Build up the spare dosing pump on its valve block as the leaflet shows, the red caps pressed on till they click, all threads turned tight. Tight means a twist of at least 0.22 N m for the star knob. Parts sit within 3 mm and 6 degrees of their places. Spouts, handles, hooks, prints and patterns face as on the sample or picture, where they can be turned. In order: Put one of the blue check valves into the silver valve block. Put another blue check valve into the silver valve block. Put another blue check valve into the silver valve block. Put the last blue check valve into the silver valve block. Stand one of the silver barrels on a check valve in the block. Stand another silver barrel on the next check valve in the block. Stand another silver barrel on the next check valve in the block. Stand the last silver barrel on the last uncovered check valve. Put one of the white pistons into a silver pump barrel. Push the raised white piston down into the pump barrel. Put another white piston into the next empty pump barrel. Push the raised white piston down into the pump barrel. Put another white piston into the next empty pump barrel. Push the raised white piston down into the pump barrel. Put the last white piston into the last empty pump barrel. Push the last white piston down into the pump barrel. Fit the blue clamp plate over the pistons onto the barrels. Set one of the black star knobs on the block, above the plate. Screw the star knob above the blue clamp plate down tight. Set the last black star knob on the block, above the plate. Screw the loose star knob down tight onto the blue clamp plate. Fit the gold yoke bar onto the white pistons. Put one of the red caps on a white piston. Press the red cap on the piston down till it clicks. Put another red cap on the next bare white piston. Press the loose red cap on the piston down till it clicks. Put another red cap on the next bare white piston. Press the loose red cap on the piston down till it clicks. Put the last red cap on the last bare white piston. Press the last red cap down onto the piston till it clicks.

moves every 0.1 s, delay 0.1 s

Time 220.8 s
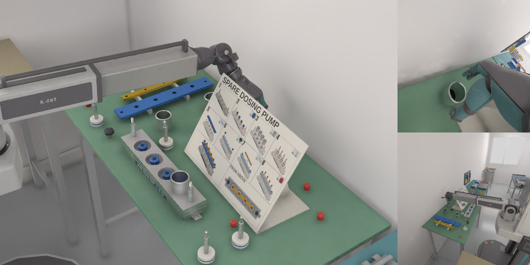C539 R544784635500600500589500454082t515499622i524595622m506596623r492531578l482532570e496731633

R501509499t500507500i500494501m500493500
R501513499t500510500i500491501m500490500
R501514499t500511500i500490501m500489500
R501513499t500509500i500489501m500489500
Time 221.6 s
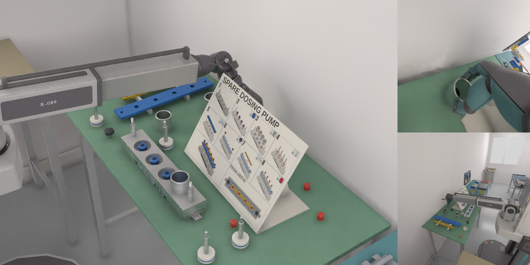C539 R545791635500600500589499454052t515513622i524580623m506580623r492531578l482532570e496738633

Rt501525494i499486499m500484496r500499496l501499496
Rt503539487i498480497m499478493l502499496
Rr500499496l502499496
Rt504541485i498476495m499475492r500499496l502500496
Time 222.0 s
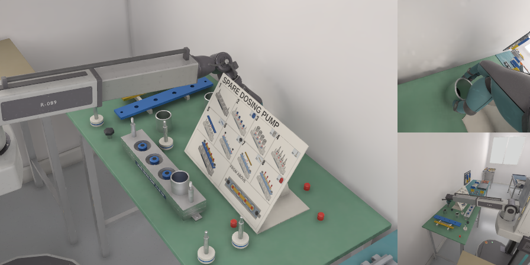C539 R545792635500600500589500454048t515515622i524577623m506578623r492530575l483531567e496738633

Rr500499496l501499496
Rr500499496l501499496
Rt504540486i497478496m500476493r500499496l500499496
R500497500t503535489i498481497m500479494r500499496
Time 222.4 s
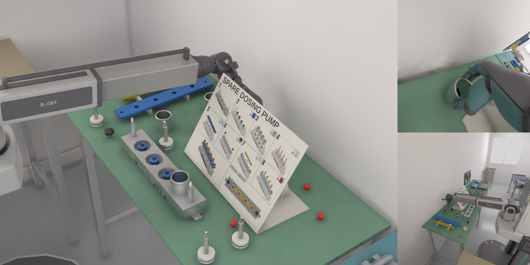C539 R545792635500600500589500454047t515515622i524577623m506577623r492529571l484530561e496738633

R500491500t502530491i498484498m500481495r500499496l500500498
R501481499t502526493i498486498m499484496r500499496l501501498
R501470499t501521495i498489499m499486497r500500496
R500460499t501518496i499490499m499488497l500501498
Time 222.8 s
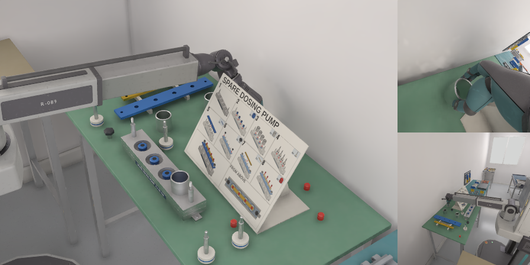C539 R545787635500600500589500454048t516514623i524577623m506578623r492528567l484531558e496732633

R500452500t500516496i499491499
R500446500t501519496i499490499m500487497r500501497
R500445499t502527493i498485498m500483496l501500501
R500445499t503537488i498480496m500478493
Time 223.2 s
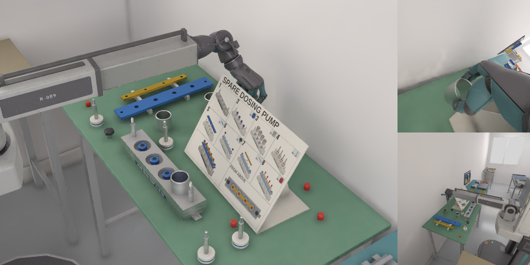C539 R545769635500600500589500454049t516514622i524577623m506578623r492529565l483531556e496718633

R500445499t503540486i498479496m499477492
R500445500t503539486r499500499
R501445500t503538487i498481497m499478493
R501448500t502536488i498482497m500480493
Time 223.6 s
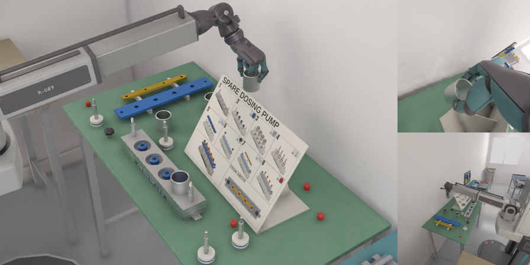C539 R545742635500600500589500454048t516514623i524576623m506577623r492529564l483531556e496692633

R500453499t502532490i498484497m500481494
R500460499t501527493i499486498m500484496
R500467499t500523494i499488498m500486496
R500475499t500520495i499490499m500487497
